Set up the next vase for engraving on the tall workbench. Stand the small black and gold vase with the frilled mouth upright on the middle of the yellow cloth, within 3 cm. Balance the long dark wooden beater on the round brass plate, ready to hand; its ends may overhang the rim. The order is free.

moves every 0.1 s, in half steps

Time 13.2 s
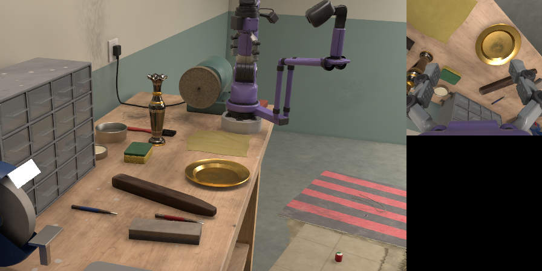C520 R532564584500600500553500415082

R500500500500500500496
R495506486496504500500
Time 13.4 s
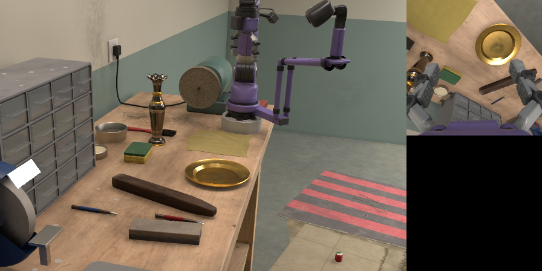C520 R532564584500600499552500415082

R488514461492510502489
R479524437486516501500
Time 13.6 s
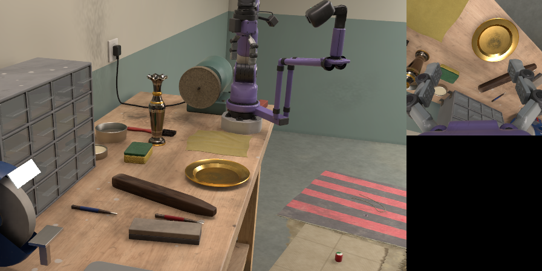C520 R530566579499600496548497413075

R472532419482522501483
R464538406478526501500
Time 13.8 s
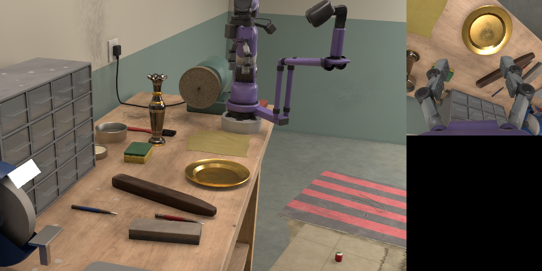C520 R527570569498599489540491409063

R458542404476526503492
R454544408476526503500
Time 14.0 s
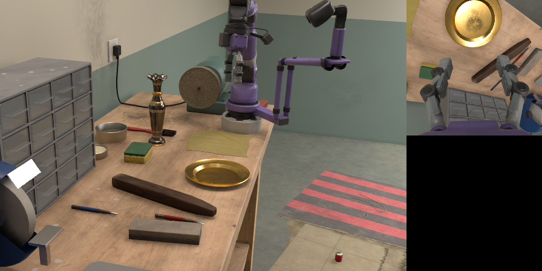C520 R522575559496598481531483406056

R452546410476528501491
R448548412474528501500
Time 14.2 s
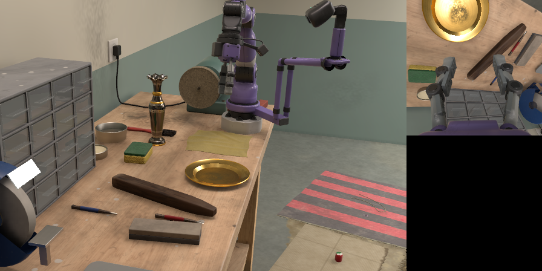C520 R517580549494596474521475405047

R446550416474526501491
R443552419474528503500
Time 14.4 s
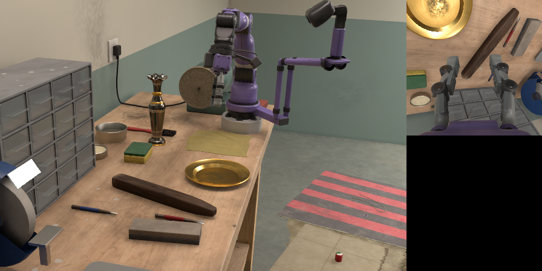C520 R511586540490593466512467406039

R441554423472528503492
R437554427472528503500
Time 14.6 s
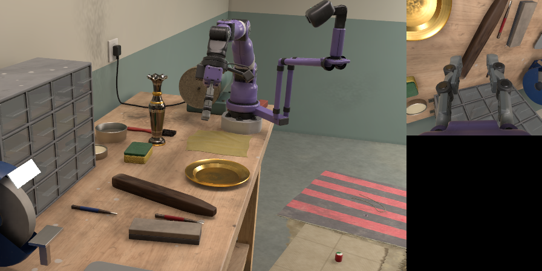C520 R504592532486590458502458409031

R435556433472528501491
R435556439470526501500
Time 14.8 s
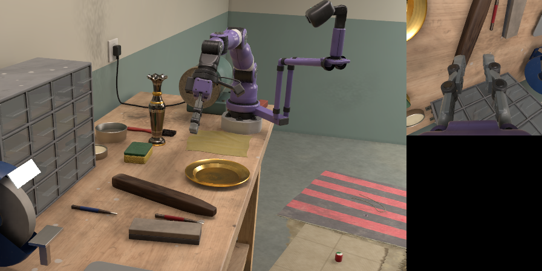C520 R497599525481585451493449414022

R432558445470526503491
R432558451472526503500
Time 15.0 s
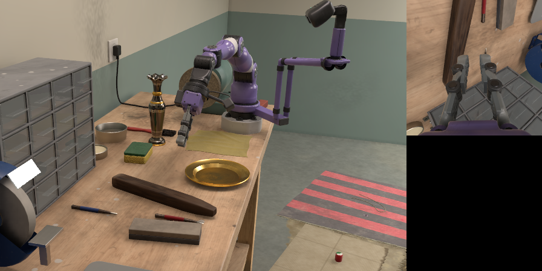C520 R490605519475580445485440421014

R432560459472526501493
R431560467470524501500
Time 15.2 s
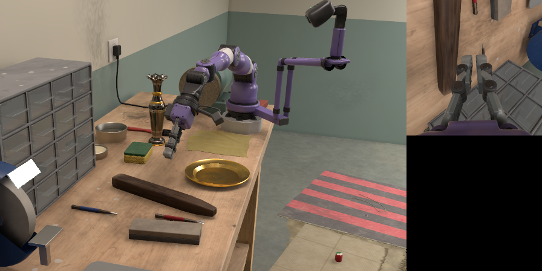C520 R483612515470574439478433429005

R431560473470524503495
R441554481472522503500
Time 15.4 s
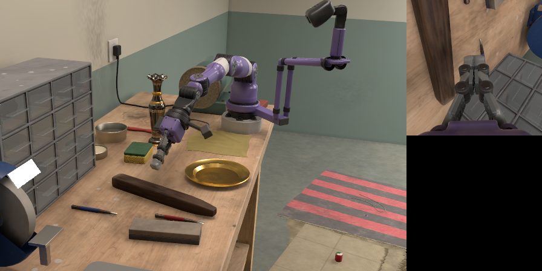C520 R475618512464567435473426439000

R452544490476518501500
R470528495484510501500
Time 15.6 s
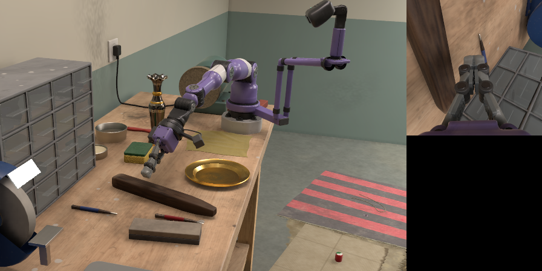C520 R471623511460561432469421447000

R486512497
R496502500498502500500
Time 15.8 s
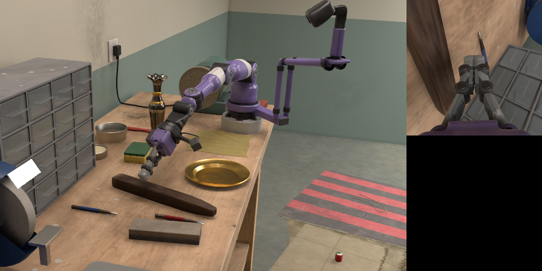C520 R470623511459560431469420448000

hold
hold
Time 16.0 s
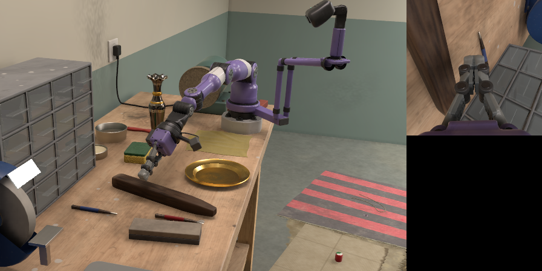C520 R470623511459560431469420449000

R500508498
R498520498
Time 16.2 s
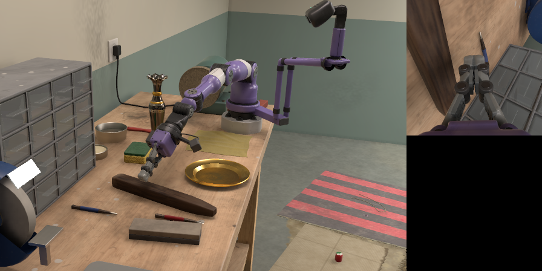C520 R470625511459560431469420449000

R496526498
R494528498
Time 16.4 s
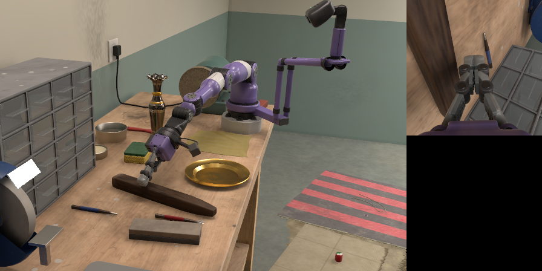C520 R469628511459560431469420449000

R498522506504504498500
R503508518512512493500
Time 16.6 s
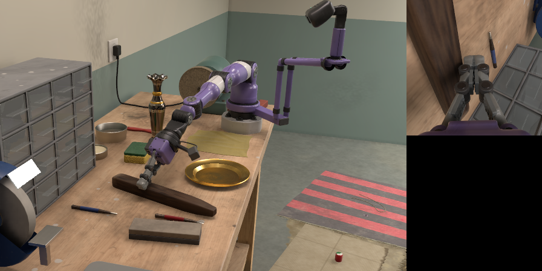C520 R469629512458562434467422447000

R507500528517520489500
R509500534517524487500
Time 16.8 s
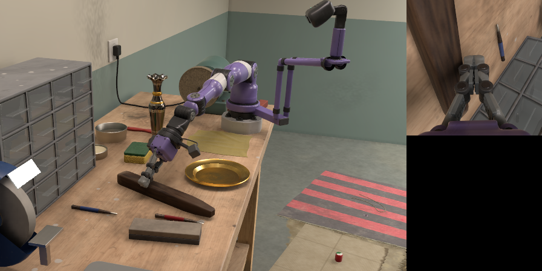C520 R470629515456568442459427446000

R510502536517524487500
R510502538515526487500
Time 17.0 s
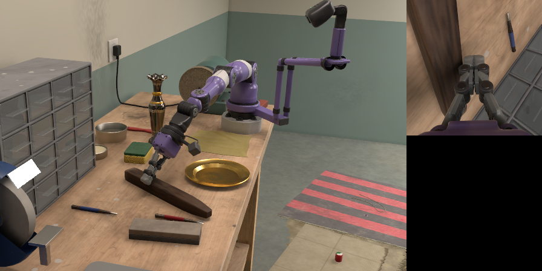C520 R471629519455574450450433446000

R510500538515528487500
R510500540513528487500
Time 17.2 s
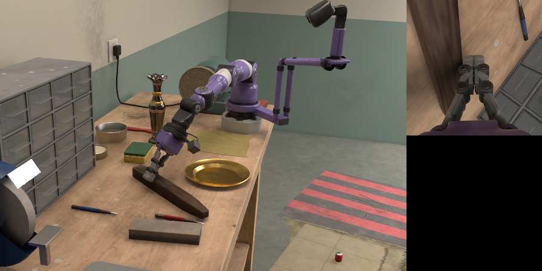C520 R472629524454579459441438448000

R508502538511526488500
R509500534509524488510
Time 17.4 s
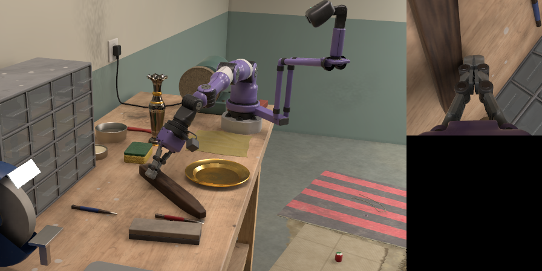C520 R473629528454582466433443452000

R509490522506516490507
R506474508502504492523
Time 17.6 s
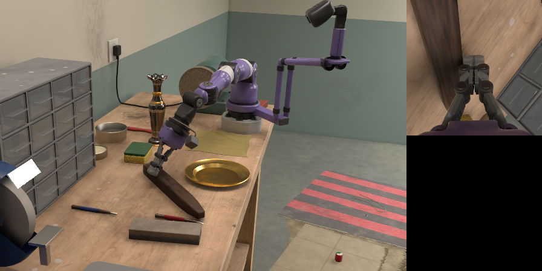C520 R474628530455584470429446454000

R512474495497496488500
R523486487493492478540
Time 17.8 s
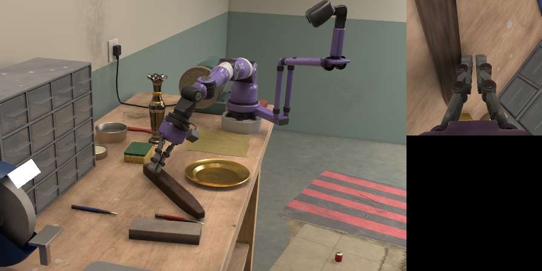C520 R476625529461586467427449454004

R532492489493490472539
R538494496493490470540
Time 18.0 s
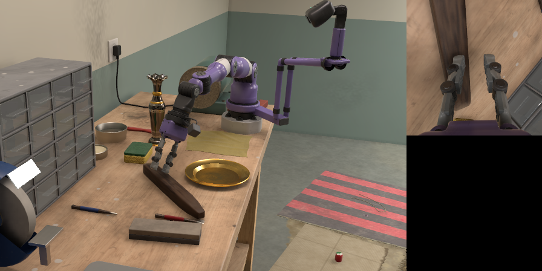C520 R480624528472589464424457452036

R538492502495490472534
R536492508499492474500
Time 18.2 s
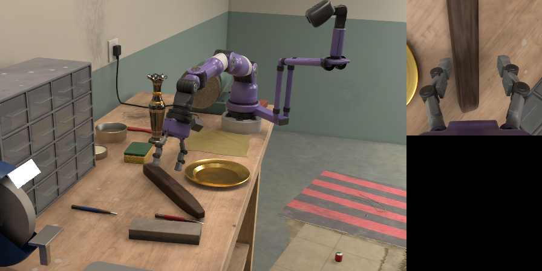C520 R484623528482591462421464450058

R526494509501494480500
R512498505
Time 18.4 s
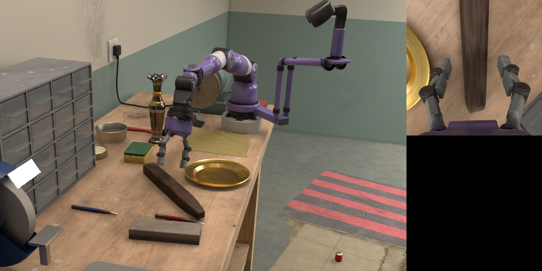C520 R486623529489592462420469449058

hold
hold
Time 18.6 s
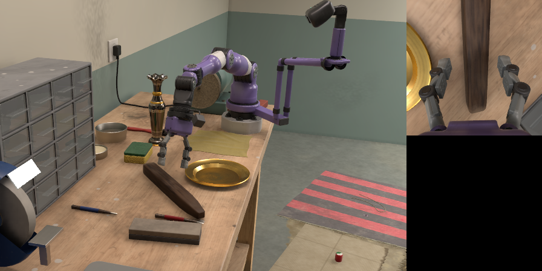C520 R486623529489592462420469449058

R500502498498500500500
R499508484488500495500
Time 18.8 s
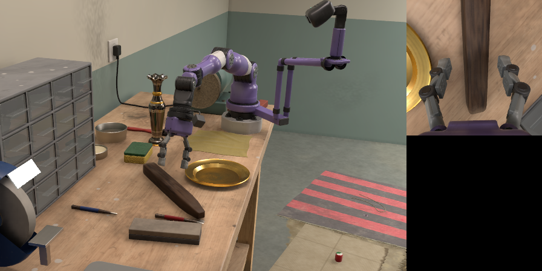C520 R486623528489591461420469449058

R499518472480500491500
R499534472484500493500
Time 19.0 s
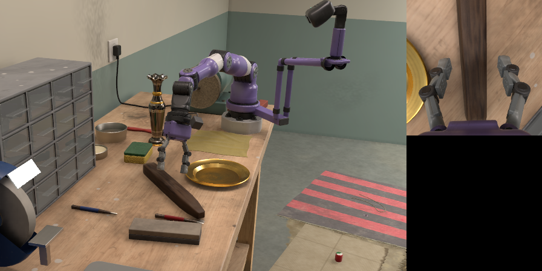C520 R486626525492589454419468452058

R499544476492500498500
R499540484
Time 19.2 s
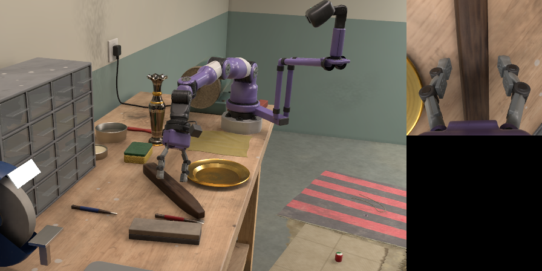C520 R486631523493588453418468452058

R498530490
R498516494
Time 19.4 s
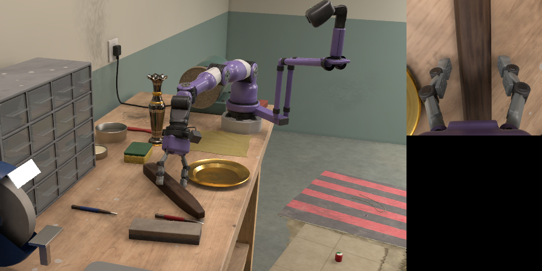C520 R486634522493588453418468452058

R500506498
hold
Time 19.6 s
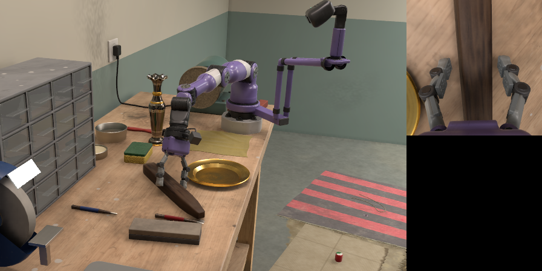C520 R486634522493588453418467452058

R500498500500500500460
R500498500500500500460
